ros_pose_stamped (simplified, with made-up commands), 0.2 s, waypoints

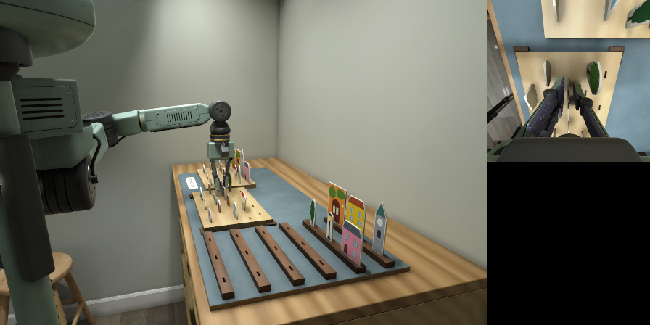R 752 9 66, 0 0 -100, 71 -71 0, 16. Base. Camera -54 -545 369, 84 49 -23, 50 -87 -1
pose: {position: {x: 0.7522, y: 0.0086, z: 0.0660}, orientation: {x: -0.924, y: -0.383, z: 0.001, w: 0.002}}
gripper: {position: 0.0160}
base: {forward: 0.0000, left: 0.0000, turn_left: 0.000}

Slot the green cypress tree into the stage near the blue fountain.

pose: {position: {x: 0.7522, y: 0.0086, z: 0.0820}, orientation: {x: -0.924, y: -0.383, z: 0.001, w: 0.002}}
